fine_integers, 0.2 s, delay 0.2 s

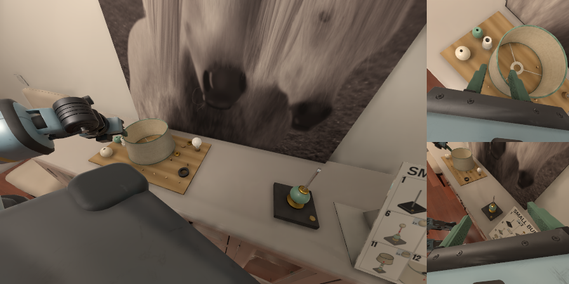R 406 -277 467, 36 75 -56, 93 -22 31, 110. L 293 612 161, 41 49 -77, 77 -64 0, 43. Base. Head 35 41. Camera 148 49 507, 62 44 -65, 58 -82 0
40601,-27687,46703,-18302,-17124,-12481,11000,29308,61165,16103,-24538,-11539,-8919,4325,0,0,0,6180,7113

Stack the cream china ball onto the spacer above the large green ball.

40636,-27654,46703,-18306,-17125,-12470,11000,25279,70060,13892,-22511,-14086,-8351,6125,2,-2,-1,6172,7110
